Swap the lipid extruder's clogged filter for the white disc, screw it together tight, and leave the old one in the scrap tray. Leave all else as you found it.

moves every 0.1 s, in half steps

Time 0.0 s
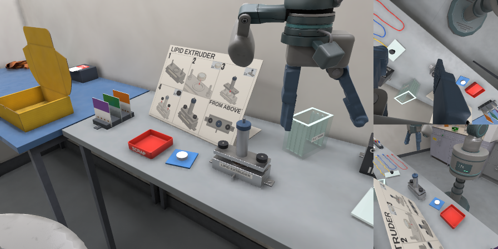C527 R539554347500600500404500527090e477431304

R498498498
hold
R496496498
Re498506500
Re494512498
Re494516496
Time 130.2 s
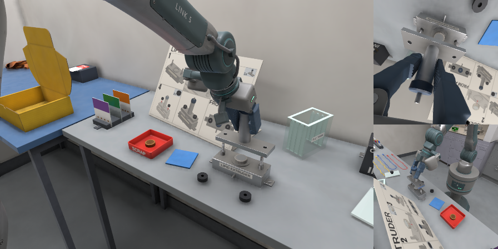C527 R528581397534585541420503560032e456480303

R494510500
hold
hold
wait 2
R498494498
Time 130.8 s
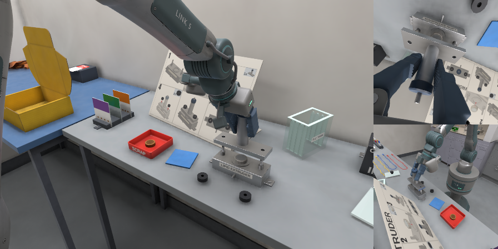C527 R527583398534585541420503560032e457481304

R498498498
R498502498498498498500
R496504498
R496504498
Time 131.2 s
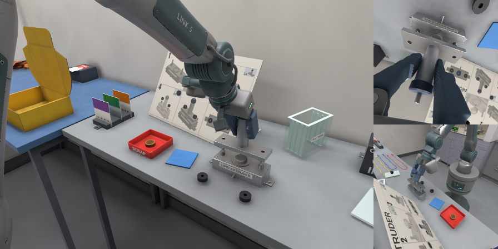C527 R527585398534585541419503559032e457481305

R496502496
R498502496
R498502496
R498504498
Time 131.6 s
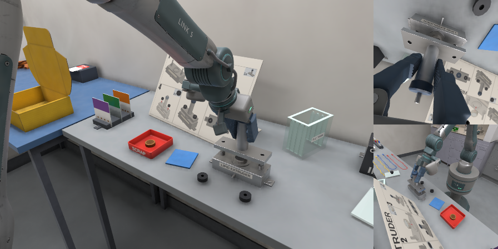C527 R527587398534585541419503559032e458481306

R498504498
R496504498
R496504496
R496502496
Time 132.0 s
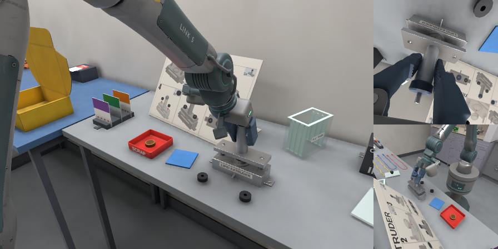C527 R527590398534585541419503559032e459482307

R498502496
R498502498
R498504498
R498500498
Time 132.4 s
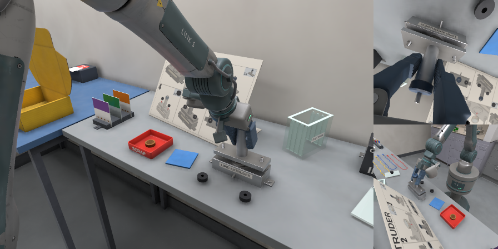C527 R527592398534585541419503559032e459483308

hold
hold
R498492498
hold
R496492498500500498500
